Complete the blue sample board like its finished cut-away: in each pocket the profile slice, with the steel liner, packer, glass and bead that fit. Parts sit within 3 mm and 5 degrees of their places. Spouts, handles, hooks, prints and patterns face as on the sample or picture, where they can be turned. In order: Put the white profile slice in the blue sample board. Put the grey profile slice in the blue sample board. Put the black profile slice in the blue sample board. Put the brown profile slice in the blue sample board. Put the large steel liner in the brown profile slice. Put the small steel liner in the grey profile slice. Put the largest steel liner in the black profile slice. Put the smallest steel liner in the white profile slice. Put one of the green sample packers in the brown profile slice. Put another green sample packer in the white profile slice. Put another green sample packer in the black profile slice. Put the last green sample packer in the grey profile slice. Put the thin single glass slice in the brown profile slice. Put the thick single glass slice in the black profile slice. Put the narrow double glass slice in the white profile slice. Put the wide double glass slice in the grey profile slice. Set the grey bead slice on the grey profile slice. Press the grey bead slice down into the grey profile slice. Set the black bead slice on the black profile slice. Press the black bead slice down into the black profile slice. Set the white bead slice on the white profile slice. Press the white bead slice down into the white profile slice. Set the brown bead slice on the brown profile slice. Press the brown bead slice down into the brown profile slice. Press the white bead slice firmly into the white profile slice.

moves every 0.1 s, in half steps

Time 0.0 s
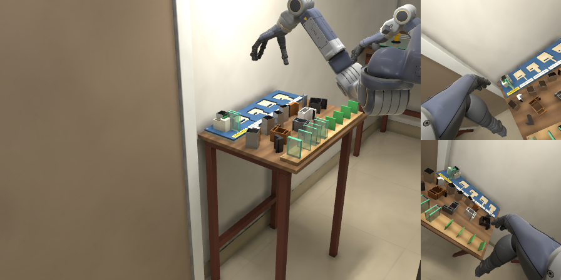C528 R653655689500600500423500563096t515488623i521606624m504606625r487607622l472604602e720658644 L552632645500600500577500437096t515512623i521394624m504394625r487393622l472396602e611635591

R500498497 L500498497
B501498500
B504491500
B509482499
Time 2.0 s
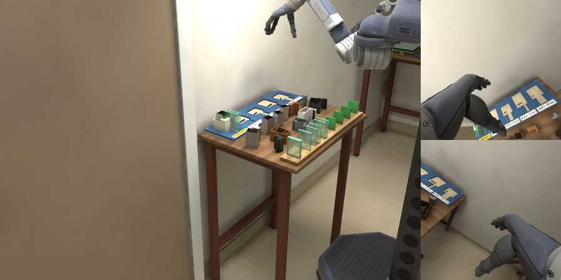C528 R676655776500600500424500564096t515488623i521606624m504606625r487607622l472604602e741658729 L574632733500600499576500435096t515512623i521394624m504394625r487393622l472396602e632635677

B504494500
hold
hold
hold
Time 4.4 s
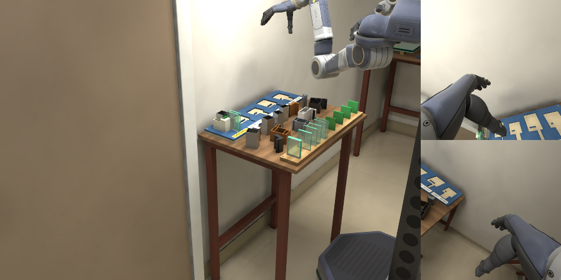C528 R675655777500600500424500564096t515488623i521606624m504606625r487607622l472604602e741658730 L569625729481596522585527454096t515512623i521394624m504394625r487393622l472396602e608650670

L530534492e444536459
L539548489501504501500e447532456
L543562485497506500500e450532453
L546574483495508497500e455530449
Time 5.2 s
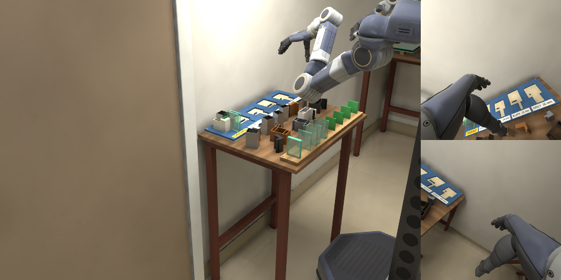C528 R675655777500600500424500564096t515488623i521606624m504606625r487607622l472604602e741658730 L588656721488598515581519444096t515512623i521394624m504394625r487393622l472396602e588663649

L545582457484506488500e482518459
L543574456484506488500e485516465
L539564457486504488500e486512469
L533552462488504489500e490510474
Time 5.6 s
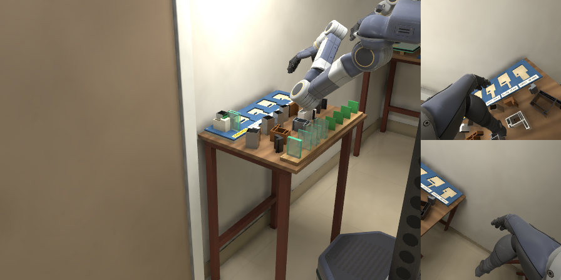C528 R675655777500600500424500564096t515488623i521606624m504606625r487607622l472604602e741658730 L597672712497600505580506440096t515512623i521394624m504394625r487393622l472396602e585667641

L526538469491502492500e494508481
L517526477493502495500e496506487
L509514486495500497500e497502494
L503504492
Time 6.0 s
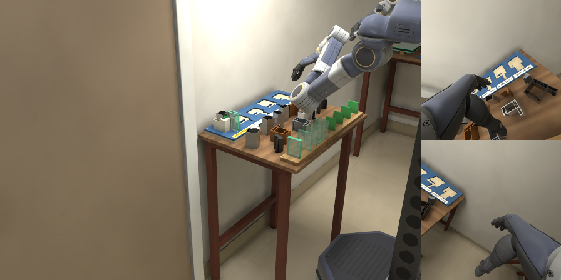C528 R675655777500600500424500564096t515488623i521606624m504606625r487607622l472604602e741658730 L601677708500600500580500439096t515512623i521394624m504394625r487393622l472396602e584668638

L502500496500500500500
hold
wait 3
L499498496
hold
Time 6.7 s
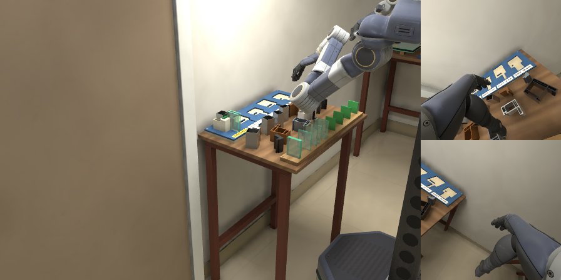C528 R675655777500600500424500564096t515488623i521606624m504606625r487607622l472604602e741658730 L601677708500600500579500439096t515512623i521394624m504394625r487393622l472396602e584669638

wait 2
Rm500499500
Ri498500500m500485500r500492501l500499501 L500498497
Ri496500500m500453485r500462496l502480507
Ri495500500m501444465r502437471l505448499
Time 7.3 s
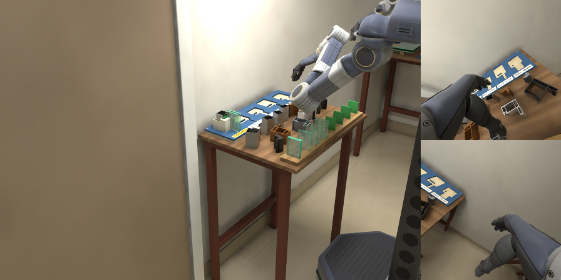C528 R675655777500600500424500564094t515488623i519606624m504588624r487595623l472600604e741658730 L601677707500600500579500439096t515512623i521394624m504394625r487393622l472396602e584669638

Ri496500500m502456453r502445450l507437472
Rm502481463r502471450l505456452
Rr501494474
Rm501499493l500500480
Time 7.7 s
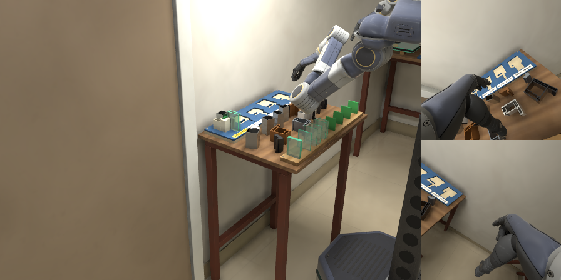C528 R675655777500600500424500564072t515488623i515605624m506544576r489540570l478538566e741658730 L601677707500600500579500439096t515512623i521394624m504394625r487393622l472396602e584669638

Rm500499498r501500498
R489498488t500508501i500487501r500500496l501500498 L494498487500502500500
R472500472t500512501i500483501 L482498468500504500500
R450502451t500513501i500485501 L466500444500506500500
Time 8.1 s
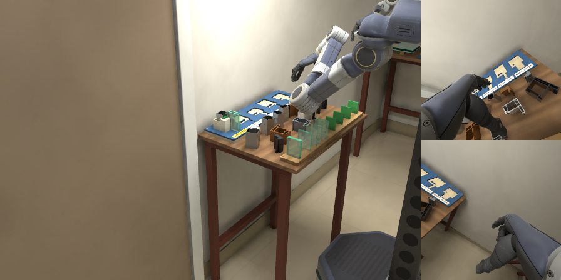C528 R673655774500600500424500564059t515494624i515594625m506543574r490540567l479539560e740658731 L599677705500600500579500438096t515512623i521394624m504394625r487393622l472396602e583670635

R430504434500498500500t500513500i500487500 L450500424500508500500
R419506425t500513500i500486500e467498529 L444500413500510500500e490526405
R418508423t500513500e461494535 L442500412500510500500e497524401
R419512425t500512500i500495500e451494538 L445500415500510500500e511524401
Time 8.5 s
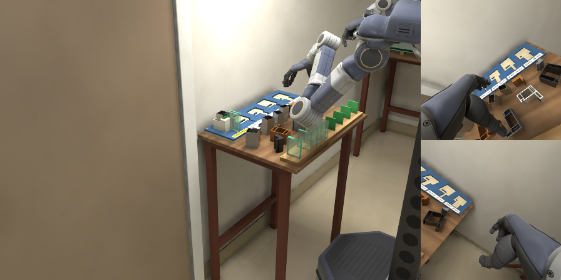C528 R656657760500600500423500564035t515510624i515578625m506543574r490540566l479539560e733658737 L587677688500600500574500433096t515512623i521394624m504394625r487393622l472396602e582675615

R420516426500498500500t500503500i500497500e440494541 L445500415500510500500e527526404
R420518426t501513499i501486498m500500498r500501498l500501498e442480546 L444500413500510500500e538524407
R420520426t500502500i500499500m500501500r500501500l500501500e439468549 L442502412500508500500e546520416
R420524426t500508499i500493499m500500499r500500499l500500499e423476543 L442502412499508501500
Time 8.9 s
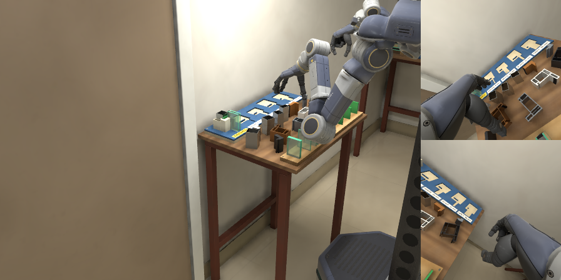C528 R639661744501600500422500563020t516521624i516568624m506543573r490540565l479539559e720654747 L575677670500600501569500428096t515512623i521394624m504394625r487393622l472396602e590681595

R420528426t499497500i499507501m500500501r500500501l500500501e406490533 L442502412499510501500
R422534428500498500500e403500520 L444500413500510500500
R424538431e403508509 L444502413499510499500
R429544432e407512498 L444504413499510499500
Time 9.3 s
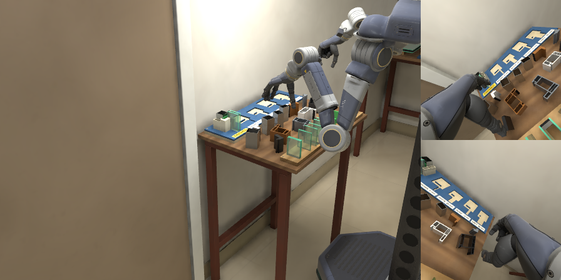C528 R621668729501600500422501562025t515519624i515575625m506543574r490540566l478539560e699653752 L563678651500600501563500423096t515512623i521394624m504394625r487393622l472396602e600683583

R430552434e416518490 L444504413499508501500
R434560438500498503500e429520481 L451502421499508501500
R441568443e443524476 L460504434500508500500
R449578452e459528472 L471504453500506500500
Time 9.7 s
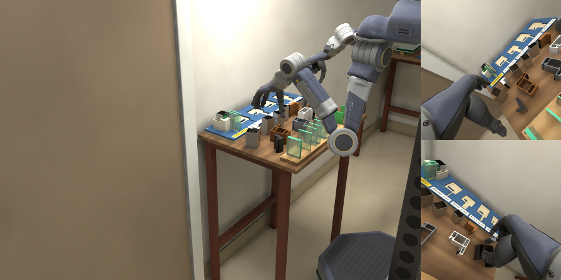C528 R606681715501600500421500562026t515518624i515575625m506543574r490540566l478539560e683657748 L551679634501600500558500419096t515512623i521394624m504394625r487393622l472396602e604682576

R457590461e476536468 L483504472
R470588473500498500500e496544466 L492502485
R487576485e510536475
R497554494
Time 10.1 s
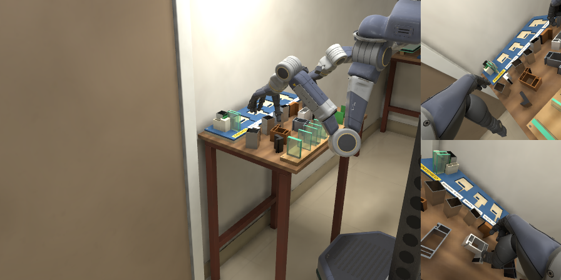C528 R599700709501600500421501561026t515518624i515575625m506543574r490540566l478539560e680665741 L548680630501600500557500418096t515512623i521394624m504394625r487393622l472396602e605682575

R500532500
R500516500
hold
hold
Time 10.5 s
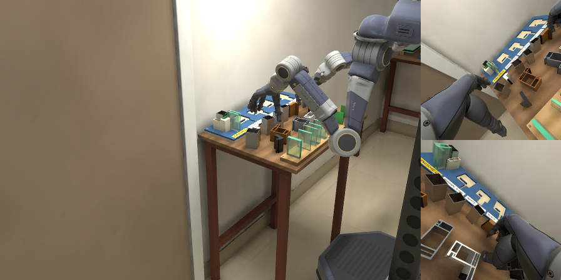C528 R599705709501600500421500561026t515518624i515575625m506543574r490540566l478539560e681667740 L549679630501600500557500418096t515512623i521394624m504394625r487393622l472396602e605682575

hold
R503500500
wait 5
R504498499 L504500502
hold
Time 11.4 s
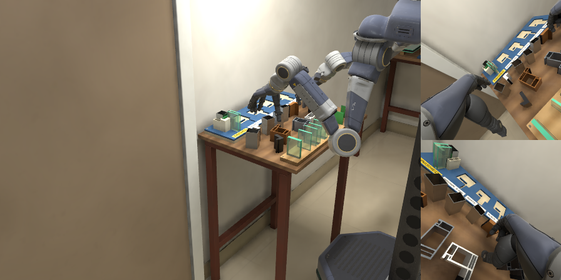C528 R599705709501600500421500561026t515518624i515575625m506543574r490540566l478539560e681667740 L549680630501600500557500418096t515512623i521394624m504394625r487393622l472396602e605682575

hold
hold
R511498477501498501500
R518498454
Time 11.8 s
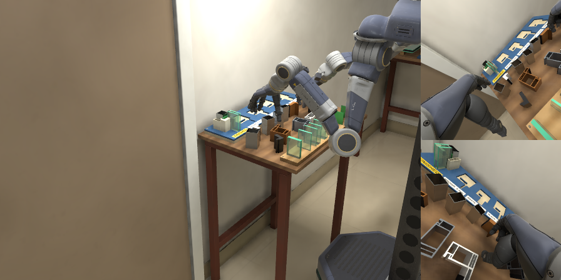C528 R600705707500600500420500561026t515518624i515575625m506543574r490540566l478539560e681667740 L549680631501600500557500418096t515512623i521394624m504394625r487393622l472396602e605682575

R522498443499496501500
R520498444e482508486
R516500458
R510500478
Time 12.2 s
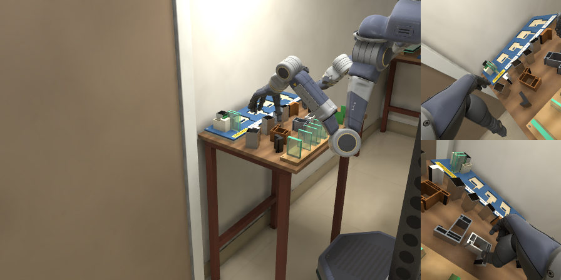C528 R603705696499600500419500559026t515518624i515575625m506543574r490540566l478539560e678669737 L549680631501600500557500418096t515512623i521394624m504394625r487393622l472396602e605682575

R505500490500498500500
R503498497
hold
hold
hold
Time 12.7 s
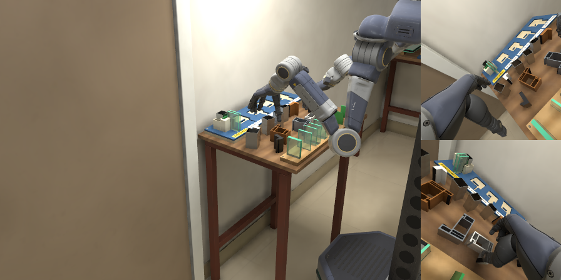C528 R604704695500600500419500559026t515518624i515575625m506543574r490540566l478539560e678670736 L549680631501600500557500418096t515512623i521394624m504394625r487393622l472396602e605682575

R501518499
R501536499t500501500
R503542500500502500500t500505500i500495500m500500499r500500499l501500499
R501536501t500503500i500497500m500500501r500500499l501500500
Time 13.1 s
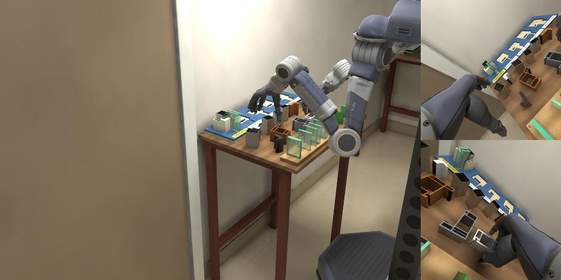C528 R604711695500600500419500559025t515519624i515575625m506543574r490540566l479539559e680671735 L549680631501600500557500418096t515512623i521394624m504394625r487393622l472396602e605682575

R500524500t500504500i500495500m500500501r501500500
R501510499t500503500i500495500m500500501r500500501
R503502500t500503500
Rt500503500i500495500
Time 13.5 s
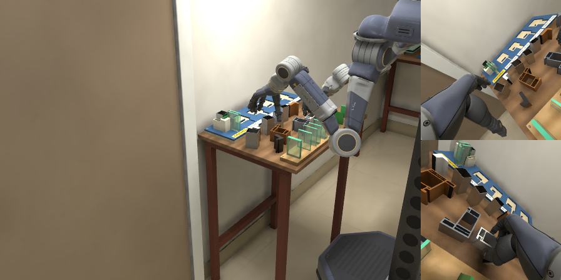C528 R603714695500600500419500559017t515524624i515569625m506543575r490540566l479539559e681672734 L549680631501600500557500418096t515512623i521394624m504394625r487393622l472396602e605682575

Rt500503500i500495500
Rt500503500i500495500
Ri500496499r500500499
Rt501510498i501490497m500500497r500500497l500500498
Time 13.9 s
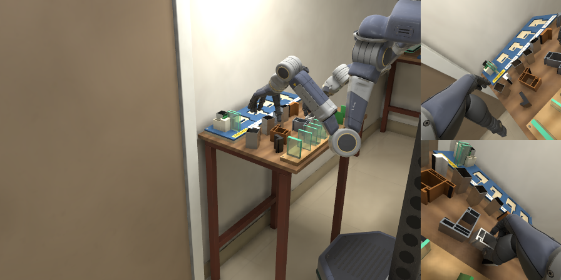C528 R603714695500600500419500559015t515524624i515566626m506543575r490540566l479539560e681672734 L549680631501600500557500418096t515512623i521394624m504394625r487393622l472396602e605682575

R503496500t501517496i502484495
R501478501t502518495i503483495m500500497r500500497l500500497e490490507
R497454503t502519495i503482495m500500497r500500497e480486510
R482434510497500500500m500500497r500500497l501501498e468480510
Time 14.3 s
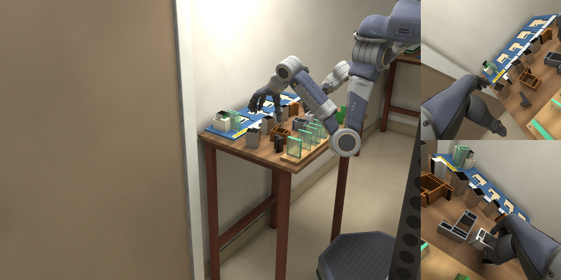C528 R603709695500600500419500559013t515526624i516565625m506543571r490540563l479539557e679671736 L549680631501600500557500418096t515512623i521394624m504394625r487393622l472396602e605682575

R465424518496502498500i502482494m500500497r500500497l501501498e458474510
R446432530496502498500m500500497r500500497l501501498e453468510
R431450537496502498500e453466510
R423464543496502498500m500500497r500501497l500500498e456464507
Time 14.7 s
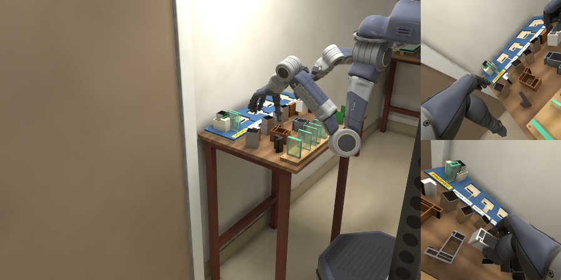C528 R592696701501600497420503560013t515526624i516565625m506543567r490540560l479541554e669664738 L549680631501600500557500418096t515512623i521394624m504394625r487393622l472396602e605682575

R420472545497502500500e457466503
R418480547496502501500m500500497l500500498e457468501
R418486547496502501500e458468498
R417492548497502500500m500501498r499501498l500501498e455468492
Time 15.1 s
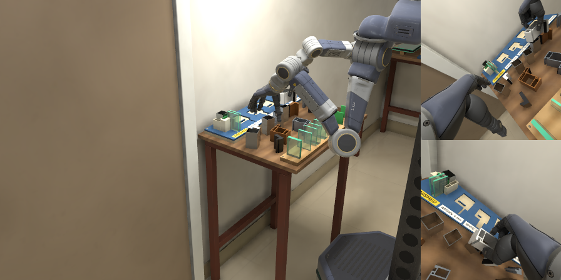C528 R573691711502600494421506561013t515526624i516565625m506543564r490541558l479541552e659657738 L549680631501600500557500418096t515512623i521394624m504394625r487393622l472396602e605682575

R417500548497504500500e454468488
R417508548496504501500e454470482
R419514548496502501500m500501499r500502499
R422524545497502500500
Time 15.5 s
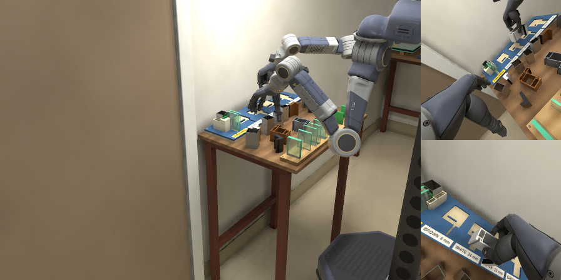C528 R555693721503599490423509563014t515526624i516565625m506545563r490542556l478542551e649650734 L549680631501600500557500418096t515512623i521394624m504394625r487393622l472396602e605682575

R430538541497502500500
R452546530499502501500
R478548517
R497538508
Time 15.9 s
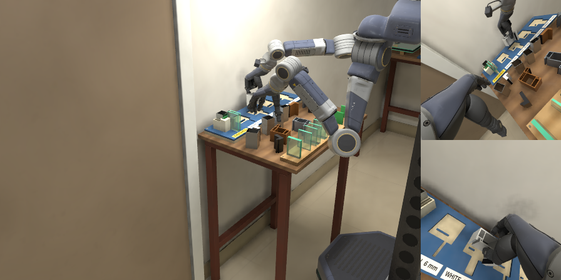C528 R543702727504599488423511563014t515526624i516565625m506545563r490543556l478542551e641648726 L549680631501600500557500418096t515512623i521394624m504394625r487393622l472396602e605682575

R503524503
R504510502
hold
hold
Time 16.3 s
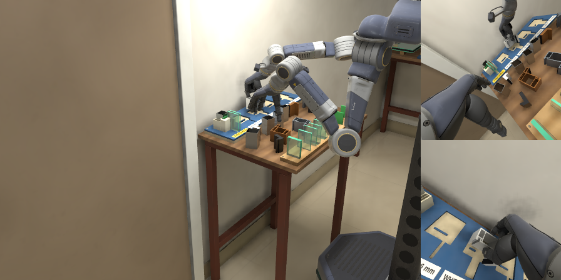C528 R543705727503599488423510563014t515526624i516565625m506545563r490543556l478542551e641649726 L549680631501600500557500418096t515512623i521394624m504394625r487393622l472396602e605682575

hold
hold
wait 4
R503508503499502499500
R504518504500504497500
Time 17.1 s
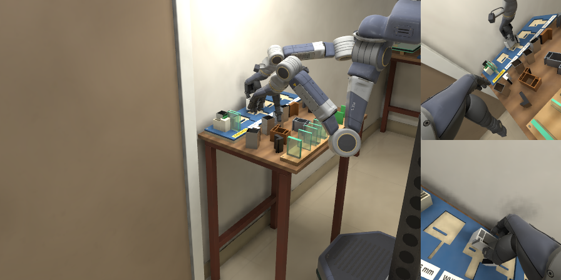C528 R543707728504599488424511564014t515526624i516565625m506545563r490543556l478542551e641649725 L549680631501600500557500418096t515512623i521394624m504394625r487393622l472396602e605682575

R503518503
R504512502
R507504505
R507500505501500499500
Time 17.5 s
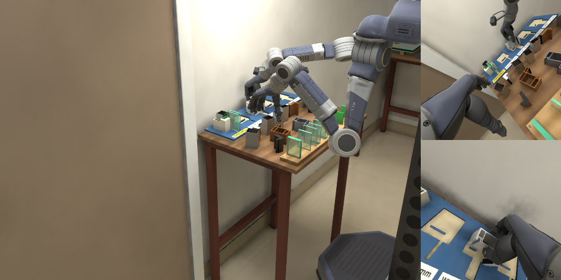C528 R544709729504599489425511565014t515526624i516565625m506545563r490543556l478542551e641650724 L549680631501600500557500418096t515512623i521394624m504394625r487393622l472396602e605682575

R501502499512500492500
R496504493519498485500
R496502496
R497496503504500499500
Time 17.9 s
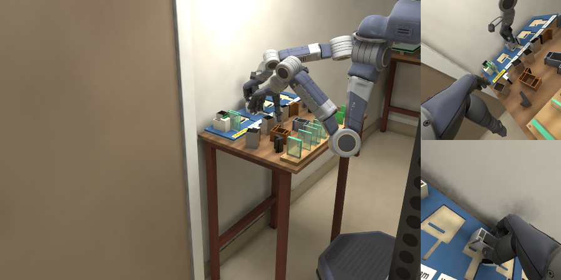C528 R543710728512599497425510565014t515526624i516565625m506545563r490543556l478542551e636647719 L549680630501600500557500418096t515512623i521394624m504394625r487393622l472396602e605682575

R504498502507500510500
R510500496512500516500e524516527
R512504495509500513500
R507504496
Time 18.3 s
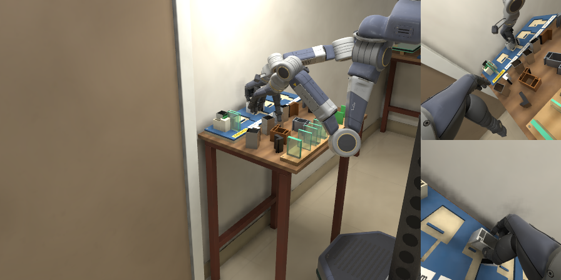C528 R543711728503600503424500566014t515525624i516565625m506545562r490543555l478542551e640649723 L549680631500600500557500418096t515512623i521394624m504394625r487393622l472396602e605682575

R504504499
hold
hold
hold
R503498500t501515496i501487496
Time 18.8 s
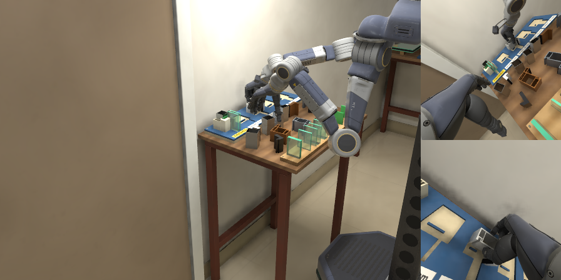C528 R543711728503600503424500565014t515526624i516565625m506545562r490543555l478542551e640650723 L549680631501600500557500418096t515512623i521394624m504394625r487393622l472396602e605682575

Rt500505499i500496499
Rt500499500i500501500
Rt500498500i501502500
Rt500497500i501503500
Rt500496500i500504500
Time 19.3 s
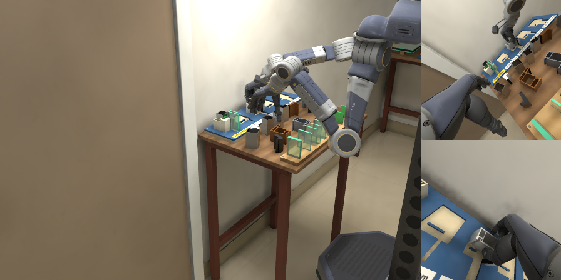C528 R543711728503600503424500566018t515523624i516568625m506545562r490543555l478542551e640650723 L549680631501600500557500418096t515512623i521394624m504394625r487393622l472396602e605682575

Rt500495500i500506500m500499505r500498504l500499504
Rt500497500i499505500m500498507l500499503
Rt500499500m500499508r500498507l501498506
R504492499m500500506l500499503
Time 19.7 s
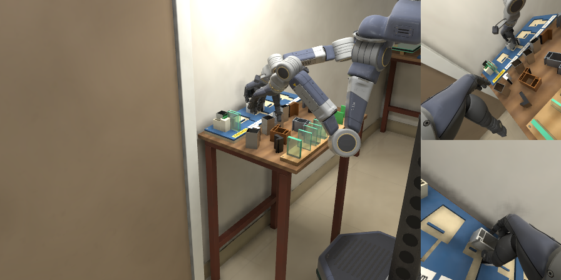C528 R543711728503600503424500566024t515519624i515573625m506543569r490541560l478540554e640650723 L549680631501600500557500418096t515512623i521394624m504394625r487393622l472396602e605682575

R506472497m500500505r500500503l500500503
R510452493501500499500t500497500i500504500r500500502l500500502
R533448468506498495500t500488500i500512500r500500502
R560456441510496491500t500480500i500520500r500499503l501500502
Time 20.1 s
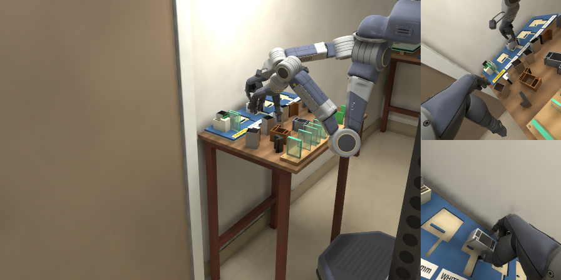C528 R546703725505600505424500565029t515516624i515578626m506543574r490541564l478540558e641649726 L549680631501600500557500418096t515512623i521394624m504394625r487393622l472396602e605682575

R575470425512494489500t500482500i500517500r500500502e515508514
R579484421513494488500r500500501e508506506
R578492419513494488500l500499501e502508496
R578496419513494488500i500501500e498512489
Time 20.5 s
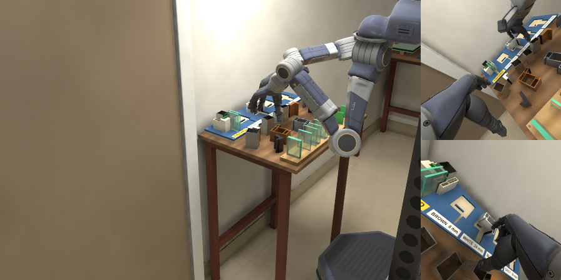C528 R562698709511598515421500562055t515499624i515595626m506543574r490541566l479540559e644651728 L549680631501600500557500418096t515512623i521394624m504394625r487393622l472396602e605682575

R580502418513494488500e494514481 L503498500
R580506418513496488500e490514474
R580510418513496488500e486514467
R577514421513494488500e485516462
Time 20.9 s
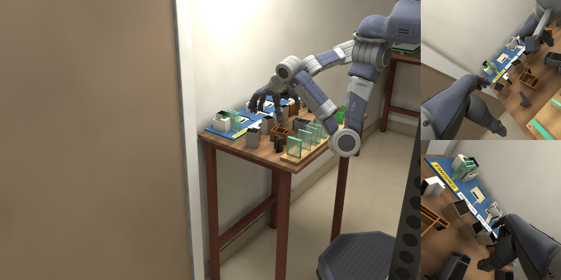C528 R579699692518595526419500559056t515498624i515595626m506543574r490541566l478539560e642654723 L549680630501600500557500418096t515512623i521394624m504394625r487393622l472396602e605682575

R565518434510494491500e489516464
R549522450507496493500e492514470
R531520472506498495500
R515518487
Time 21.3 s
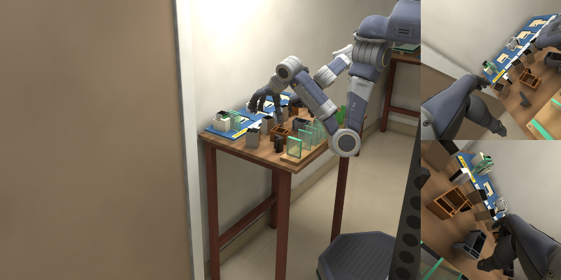C528 R589703681522592533417500556056t515498624i515595626m506543574r490541566l478539560e640657717 L549680630501600500557500418096t515512623i521394624m504394625r487393622l472396602e605682575

R507510496501500499500
hold
hold
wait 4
R500498500
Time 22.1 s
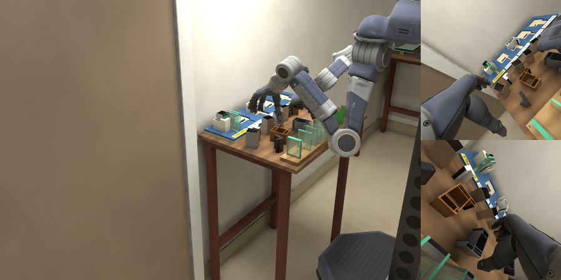C528 R590705680523591533417500556056t515498624i515595626m506543574r490541566l478539560e640657716 L549680631501600500557500418096t515512623i521394624m504394625r487393622l472396602e605682575

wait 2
R503500500
hold
R503502500
R501520501
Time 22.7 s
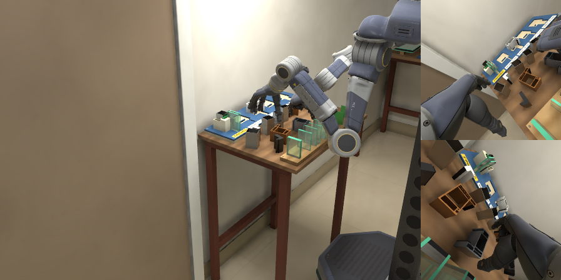C528 R590705680523591533417500556056t515498624i515595626m506543574r490541566l478539560e640657716 L549680631501600500557500418096t515512623i521394624m504394625r487393622l472396602e605682575

R501538501
R504542502t500506501i500495501l501500499
R503536500t500503500i500498500l501500500
R503524500t500504500i500497500
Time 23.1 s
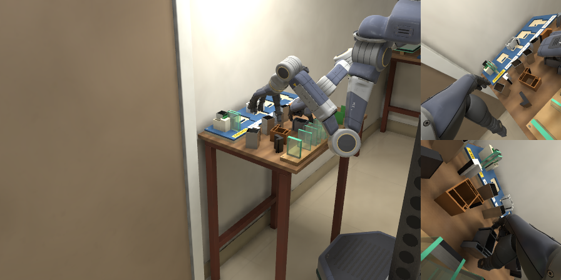C528 R590713680523591533417500556051t515502625i515592626m506543574r490541566l479539559e642661715 L549680631501600500557500418096t515512623i521394624m504394625r487393622l472396602e605682575

R503510500t500502499i500499499
Rt500503500i500498500
R503500500t500504500i500497500
R503500500t500505500i500496500
hold
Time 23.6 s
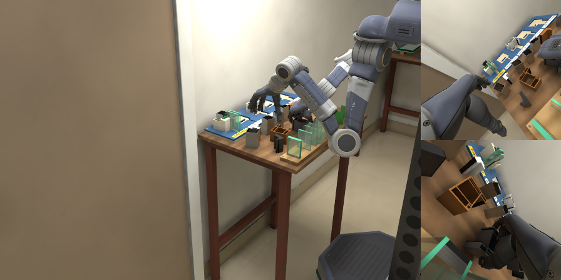C528 R590715680523591533417500556045t515506624i515589625m506543574r490541566l479539560e642661714 L549680631501600500557500418096t515512623i521394624m504394625r487393622l472396602e605682575

Rt500499500i500501500
Rt500510500i500490500m500500499r500500499l500501499
R503494500t501522498i501478499m500500497r500500497l500500497
R503476503501494501500t502530496i502470497
R502452509500488503500m500500497r500500497l501500497e496476525
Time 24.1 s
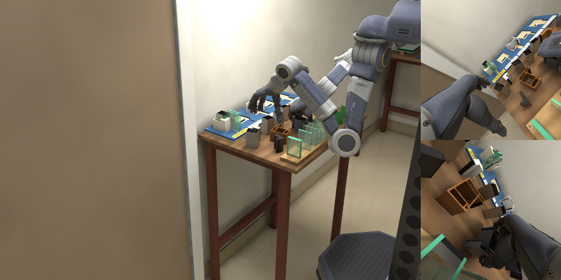C528 R590711681521592534415500553042t515508624i515587626m506543571r490540563l479539557e642661715 L549680630501600500557500418096t515512623i521394624m504394625r487393622l472396602e605682575

R500434524499476501500t502530495i503470496m500500497r500500497l501501497
R499426544499466501500t501530495m500500497
R497432562499462501500m500500497r500500497l500500498
R496444576500462503500m500500497r500500497l500500498
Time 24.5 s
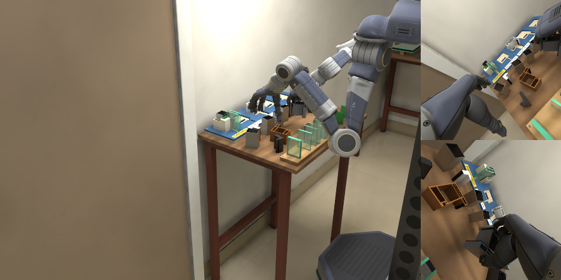C528 R588697691511592537405499531041t515509624i515587626m506544568r490540560l479540554e647653729 L549680631501600500557500418096t515512623i521394624m504394625r487393622l472396602e605682575

R494456583498462504500e569462589
R494466589497462503500m500500497r500501497l500501498e582462585
R492474593497462503500e591466574
R492480593497462503500e597470563
